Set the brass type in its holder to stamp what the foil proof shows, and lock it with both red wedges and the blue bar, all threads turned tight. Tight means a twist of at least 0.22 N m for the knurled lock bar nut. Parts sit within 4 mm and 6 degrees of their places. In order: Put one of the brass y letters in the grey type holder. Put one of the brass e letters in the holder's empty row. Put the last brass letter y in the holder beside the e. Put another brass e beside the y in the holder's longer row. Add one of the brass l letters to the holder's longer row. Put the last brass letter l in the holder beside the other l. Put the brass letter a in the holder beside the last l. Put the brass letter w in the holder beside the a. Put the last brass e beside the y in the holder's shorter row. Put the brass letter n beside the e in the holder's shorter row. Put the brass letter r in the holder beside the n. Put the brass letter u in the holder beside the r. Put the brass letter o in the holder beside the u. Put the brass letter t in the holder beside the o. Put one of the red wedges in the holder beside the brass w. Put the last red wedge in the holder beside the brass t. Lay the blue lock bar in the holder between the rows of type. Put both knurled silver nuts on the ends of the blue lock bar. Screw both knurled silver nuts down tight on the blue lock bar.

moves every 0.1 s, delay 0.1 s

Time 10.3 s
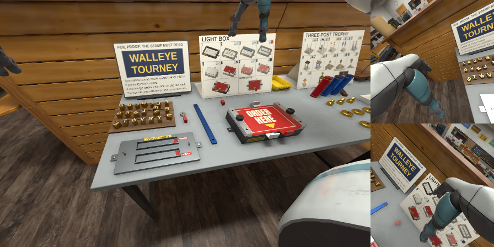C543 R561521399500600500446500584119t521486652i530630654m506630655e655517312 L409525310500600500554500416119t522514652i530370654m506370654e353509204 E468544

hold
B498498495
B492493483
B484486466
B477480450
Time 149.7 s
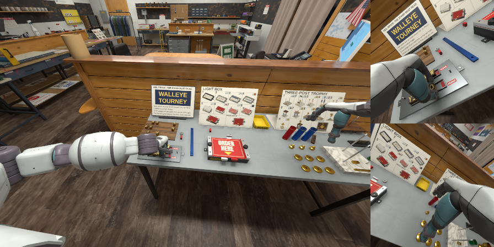C542 R658600355500600500512500599119t521486652i530630654m506630655e670575220 L469659364500600500491500400016t521467653i523417655m508445591e360585297 E507542

L473483534e491480498
L462488549e489478497
L456493557500501500500e491481497
L456498557e495487499
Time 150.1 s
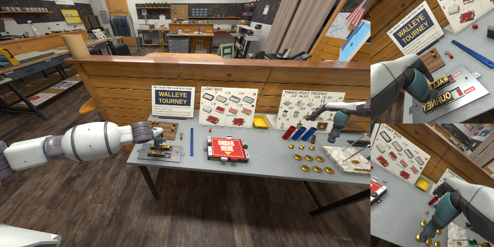C542 R658600355500600500512500599119t521486652i530630654m506630655e670575221 L460652377500600500491500400015t521467653i523417655m508446593e356578297 E507542

L456500558e498490502
L458502554501501500500
L464506546
L472507536
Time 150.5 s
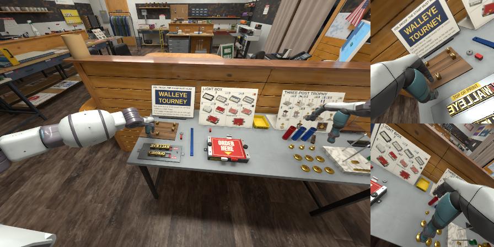C542 R658600355500600500512500599119t521486652i530630654m506630655e670575220 L442652400500600499489499401015t521467653i523417655m508446593e356574298 E507542

L481509525
L488509515
L495508507
L499505502
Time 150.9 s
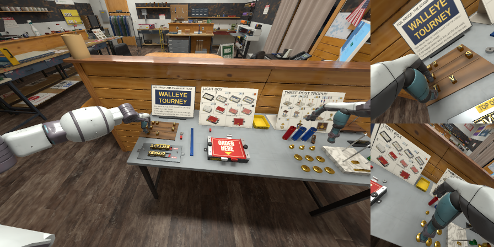C542 R658600355500600500512500599119t521486652i530630654m506630655e670575220 L433655411500600500489500401015t521467653i523417655m508446593e357575299 E507542

L500503500
L500501499500500500500
hold
hold
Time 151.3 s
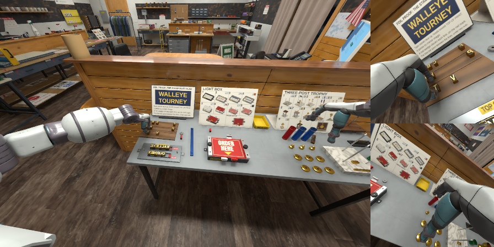C542 R658600355500600500512500599119t521486652i530630654m506630655e670575220 L433657412500600500489500401015t521467653i523417655m508446593e358576300 E507542

hold
L500501500
L500503500
L501505499
L501506499
L501506499
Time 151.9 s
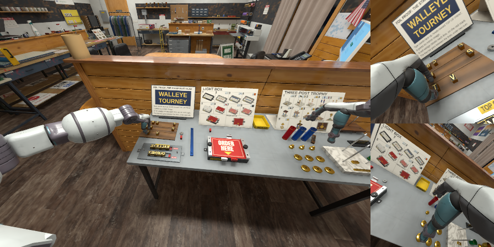C542 R658600355500600500512500599119t521486652i530630654m506630655e670575220 L433658412500600500489500401015t521467653i523417655m508446593e358576300 E507542

L500506500
L500506500
L500506500
L501506500
